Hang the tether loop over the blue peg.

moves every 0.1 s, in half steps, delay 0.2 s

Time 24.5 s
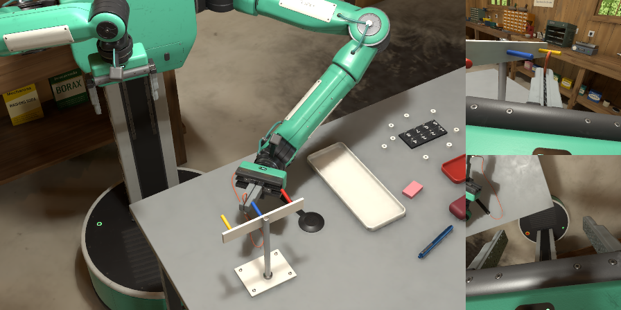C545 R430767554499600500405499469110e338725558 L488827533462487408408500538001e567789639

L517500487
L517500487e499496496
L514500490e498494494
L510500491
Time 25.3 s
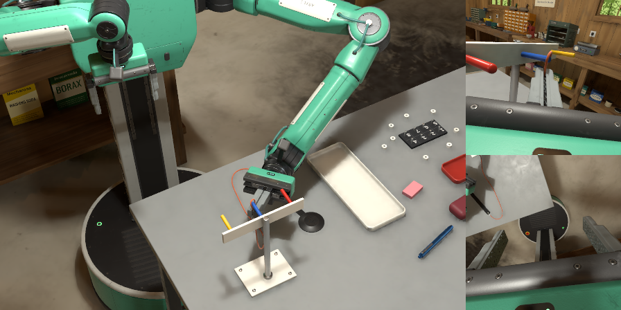C545 R430767554499600500405499469110e338725558 L492828529462487408408500538001e567788639

L505502482
L505504488
L503506495
hold
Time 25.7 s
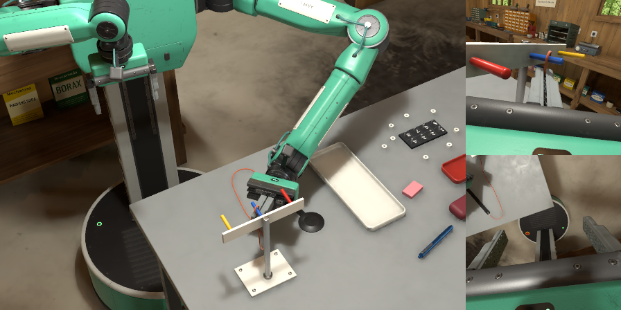C545 R430767554499600500405499469110e338725558 L494829524462487408408500538001e566788637

hold
hold
hold
L498498501500500500511
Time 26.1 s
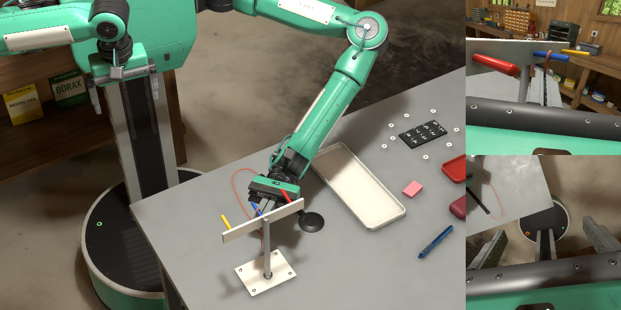C545 R430767554499600500405499469110e338725558 L495830524462487408408500538001e565789636

hold
hold
hold
L499498504
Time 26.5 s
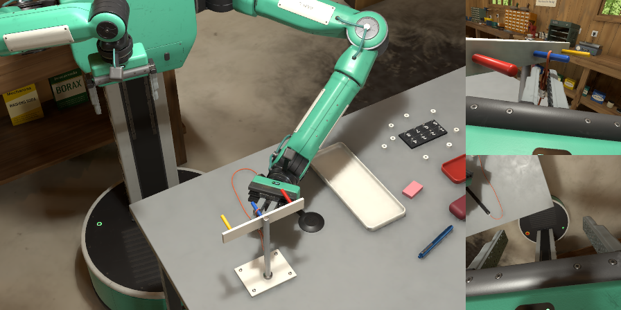C545 R430767554499600500405499469110e338725558 L495830523462487408408500538012e565789636

L502498512
L507500523
L510502533e510492518
L508502541e511494524
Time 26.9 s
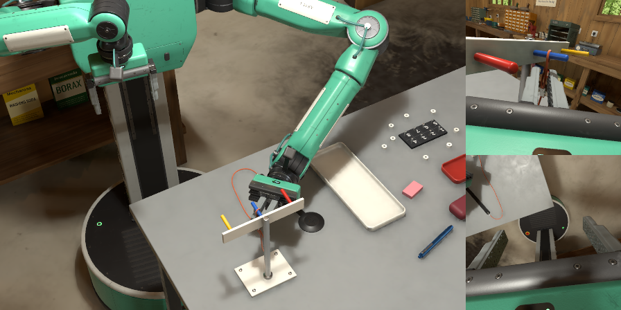C545 R430767554499600500405499469110e338725558 L495830525462487408408500538012e566789637

L503498551e514498533
L496496564e516500541
L492492571e518496547
L491492574e516498547
